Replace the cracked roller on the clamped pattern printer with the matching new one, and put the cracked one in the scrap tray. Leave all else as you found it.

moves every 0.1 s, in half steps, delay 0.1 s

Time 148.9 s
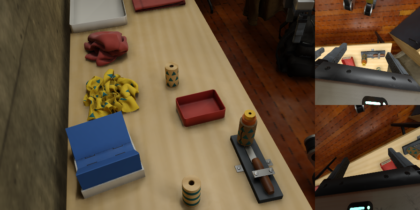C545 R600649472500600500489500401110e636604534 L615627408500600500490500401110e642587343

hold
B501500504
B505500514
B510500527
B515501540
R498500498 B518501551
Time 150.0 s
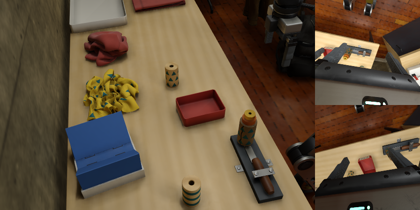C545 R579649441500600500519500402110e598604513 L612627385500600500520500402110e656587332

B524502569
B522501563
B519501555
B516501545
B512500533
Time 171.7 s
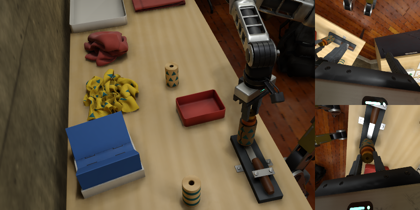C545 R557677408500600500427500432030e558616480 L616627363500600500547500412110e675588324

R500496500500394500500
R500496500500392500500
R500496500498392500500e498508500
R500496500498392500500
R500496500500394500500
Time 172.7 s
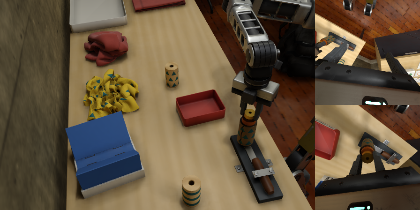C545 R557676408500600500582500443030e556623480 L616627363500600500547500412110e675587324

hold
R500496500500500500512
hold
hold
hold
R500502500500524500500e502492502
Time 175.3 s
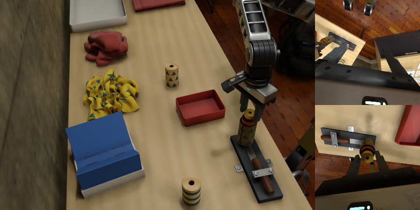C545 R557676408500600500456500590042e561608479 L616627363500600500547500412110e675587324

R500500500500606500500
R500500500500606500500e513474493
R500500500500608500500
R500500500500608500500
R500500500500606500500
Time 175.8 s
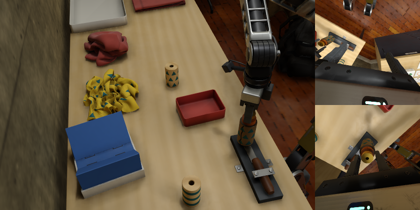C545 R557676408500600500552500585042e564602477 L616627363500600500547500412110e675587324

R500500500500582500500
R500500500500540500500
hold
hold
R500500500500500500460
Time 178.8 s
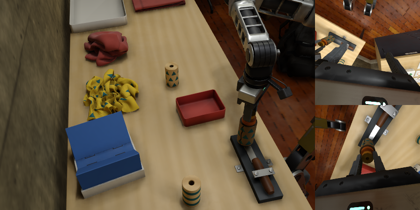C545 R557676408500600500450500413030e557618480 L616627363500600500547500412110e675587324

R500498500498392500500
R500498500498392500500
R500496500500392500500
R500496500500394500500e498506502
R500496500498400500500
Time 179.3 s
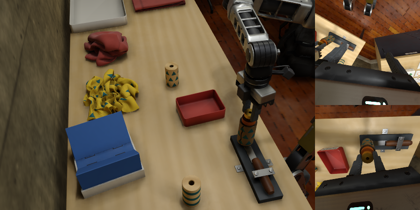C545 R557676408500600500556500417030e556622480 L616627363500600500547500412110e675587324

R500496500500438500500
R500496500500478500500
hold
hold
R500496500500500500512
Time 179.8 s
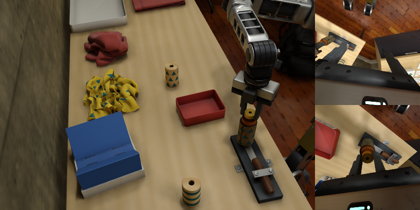C545 R557676408500600500582500443030e556623480 L616627363500600500547500412110e675587324

hold
hold
hold
R500502500500508500500
R500502500500544500500
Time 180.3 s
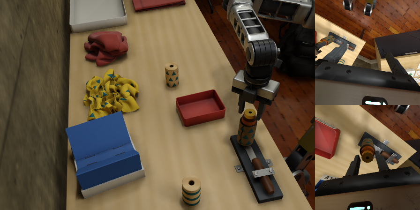C545 R557675408500600500582500443042e556622480 L616627363500600500547500412110e675587324

R500502500500582500500e502490504
R500500500500600500500
R502500500500604500500
R502500500500604500500e504486502
R500500500500604500500
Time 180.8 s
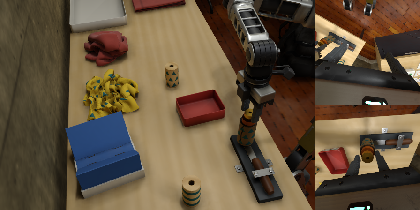C545 R557676408500600500525500403042e557620480 L616627363500600500547500412110e675587324

R500500500500604500500
R500500500498604500500e504486502
R500502500500604500500
R500500500500604500500
R500500500500604500500e506484499
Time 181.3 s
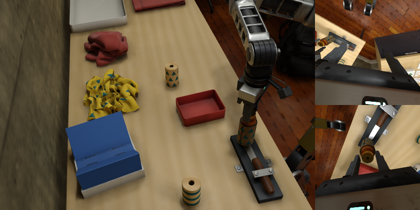C545 R557676408500600500434500425042e558617480 L616627363500600500547500412110e675587324

R500500500500606500500
R500500500500606500500
R500500500498604500500
R500500500500604500500e508478499
R500500502500604500500
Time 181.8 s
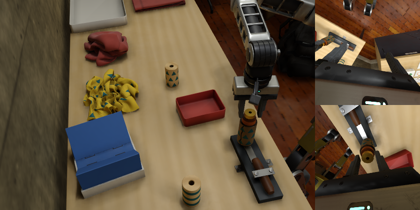C545 R557676408500600500403500523042e560612480 L616627363500600500547500412110e675587324

R500500500500604500500
R500500500500604500500
R500500500500604500500
R500500500500604500500e510478495
R500500500500604500500
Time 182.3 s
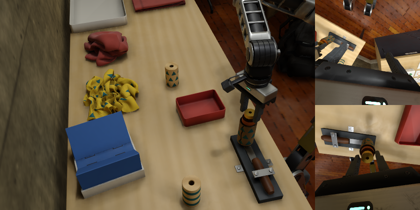C545 R558676409500600500465500594042e562607479 L616627363500600500547500412110e675587324

R500500500500604500500
R500502500500604500500
R500500500500596500500e513476493
R500500500500560500500
R500500500500522500500
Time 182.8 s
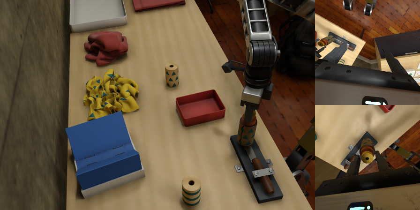C545 R557676408500600500549500587042e564602478 L616627363500600500547500412110e675587324

hold
hold
R500500500500500500460
R500500500500500500460
R500500500500500500467
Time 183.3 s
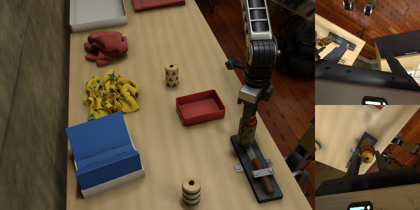C545 R557676408500600500557500582034e564601477 L616627363500600500547500412110e675587324

hold
R500500500500492500500
R500500500500456500500
R500500500500418500500
R500498500500398500500
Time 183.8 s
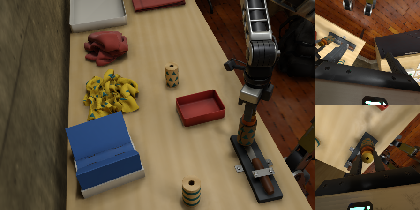C545 R557676408500600500545500589030e564603478 L616627363500600500547500412110e675587324

R500498500500396500500
R500498500500396500500
R500498500500396500500e494514505
R500498500500396500500
R500498500500396500500
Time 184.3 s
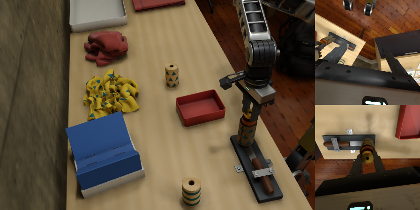C545 R557676408500600500452500588030e561608479 L616627363500600500547500412110e675588324

R500498500500396500500
R500498500500396500500e494512503
R500498500500396500500
R500498500500394500500
R500498500500394500500
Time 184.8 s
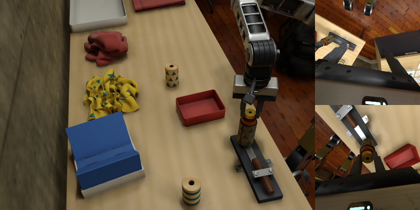C545 R557676408500600500400500510030e559613480 L616627363500600500547500412110e675587324

R500498500500396500500
R500496500500396500500e498506502
R500496500498396500500
R500496500500396500500
R500496500500396500500
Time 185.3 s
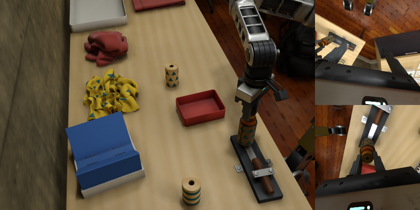C545 R557676408500600500437500422030e558617480 L616627363500600500547500412110e675587324

R500496500498396500500
R500496500500396500500e498508502
R500496500500394500500
R500496500498394500500
R502498502500396500500
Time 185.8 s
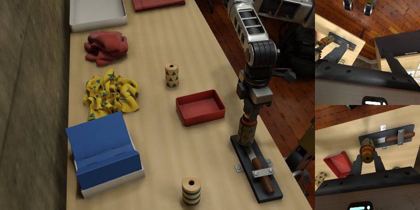C545 R557676408500600500530500405030e557621480 L616627363500600500547500412110e675588324

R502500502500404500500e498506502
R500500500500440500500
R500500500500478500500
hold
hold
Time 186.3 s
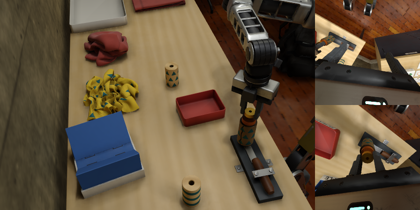C545 R557675408500600500582500443030e556622481 L616627363500600500547500412110e675587324

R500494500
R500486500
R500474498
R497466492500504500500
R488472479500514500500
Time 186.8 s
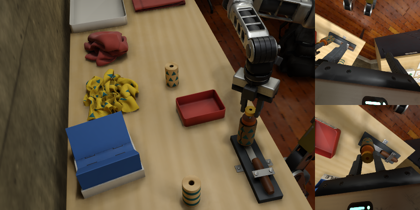C545 R557671408500600500582500443031e557620480 L616627363500600500547500412110e675587324

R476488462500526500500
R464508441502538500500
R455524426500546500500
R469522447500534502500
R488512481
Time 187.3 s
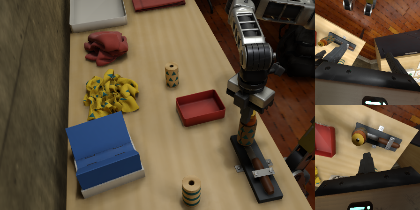C545 R550671396501600500564500423000e557620467 L616627363500600500547500412110e675587324

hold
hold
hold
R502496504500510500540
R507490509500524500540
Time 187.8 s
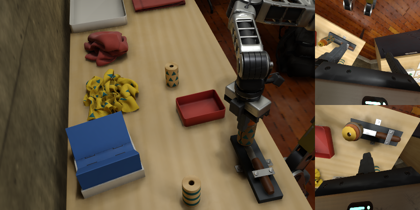C545 R549673393500600500559500419000e557621465 L616627363500600500547500412110e675587324

R512484519500544500540
R517478527498562500517
R519480532498576500500
R521484534500582498500
R522494536500584498500e505482536
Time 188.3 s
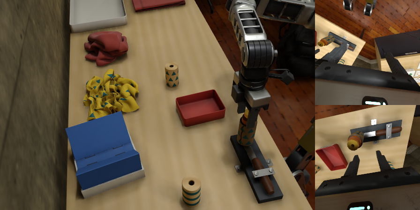C545 R552668399499600500516500401048e557618471 L616627363500600500547500412110e675587324

R519504534500582500500e505484536
R517516530500570500500e503494530
R512524523500554498500e500502522
R507530513502532498500
R505532506500514500500
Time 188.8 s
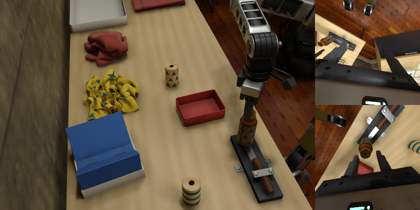C545 R557670408500600500451500413048e558615480 L616627363500600500547500412110e675587324

R502526502500506500500
R500516500
hold
R500502500
hold
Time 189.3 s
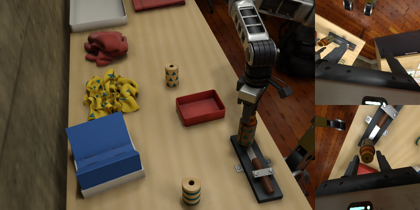C545 R557676408500600500444500417048e557618480 L616627363500600500547500412110e675587324

hold
R500500500500500500460
R500500500500500500460
R500500500500500500461
hold
R500500500500476500500
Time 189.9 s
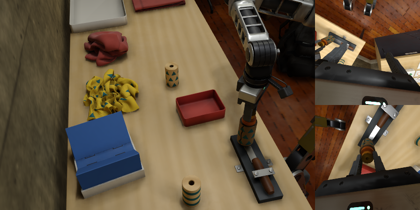C545 R557676408500600500445500417030e557618480 L616627363500600500547500412110e675587324

R500498500500434500500
R500498500500404500500
R500498500500392502500e498508500
R500496500500392502500
R500496500500392500500
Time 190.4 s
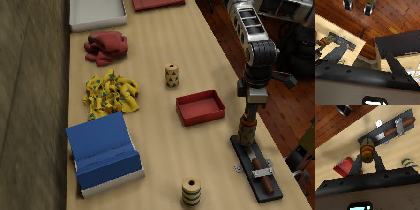C545 R557676408500600500502500400031e557620480 L616627363500600500547500412110e675587324

R502496500500392500500
R500496500500392500500e498508502
R500496500500414500500
R500498500500458500500
hold
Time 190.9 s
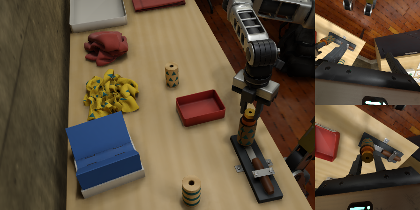C545 R557675408500600500581500441031e556623480 L616627363500600500547500412110e675587324

R500498500500498500500
hold
hold
R500498500500470500500
R500498500500446500500
R500498500500456500500
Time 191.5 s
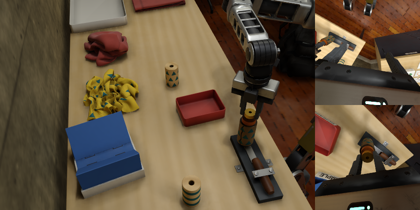C545 R557675408500600500590500456031e556623480 L616627363500600500547500412110e675587324

hold
hold
hold
R500498502500496500511
hold
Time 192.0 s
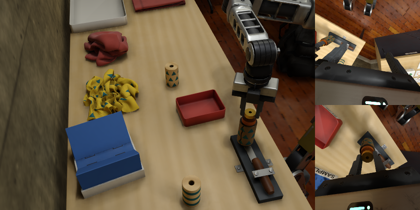C545 R557675408500600500595500468037e556624480 L616627363500600500547500412110e675587324

hold
R500502500500500500500
R500502500500524500500
R500504500500564500500e502490500
R500504500500590500500
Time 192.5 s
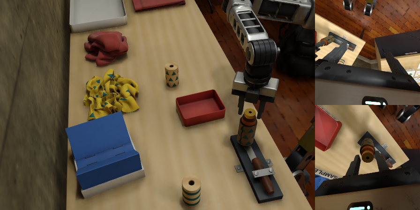C545 R557675408500600500590500456042e556624480 L616627363500600500547500412110e675587324

R502504500500598500500
R500502500500578500500
R500500500500538500500
hold
hold
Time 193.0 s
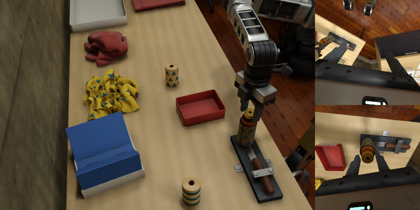C545 R557676408500600500547500412042e556622480 L616627363500600500547500412110e675587324

R500500500500498500460
R500500500500500500460
R500500500500500500470
hold
R500500500500506500500
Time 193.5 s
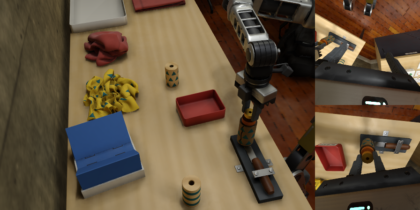C545 R557676408500600500548500412030e556622480 L616627363500600500547500412110e675587324

R500500500500542500500e502492502
R500500500500580500500
R500500500500596500500
R500500500500600500500e504484500
R500500500500600500500
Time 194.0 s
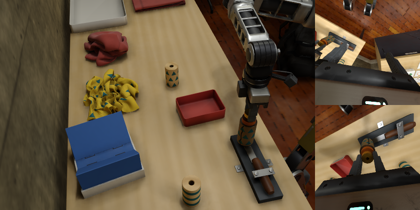C545 R557676408500600500491500400030e557620480 L616627363500600500547500412110e675587324

R500500500500600500500
R500500500500602500500
R500500500500602500500e506484499
R500500500500600500500
R500502500500600500500
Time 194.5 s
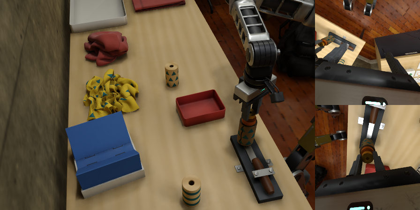C545 R557676408500600500414500449030e558616480 L616627363500600500547500412110e675587324

R500502500500600500500
R500502500500600500500e506482499
R500502500500600500500
R500502500500602500500
R500502500500602500500
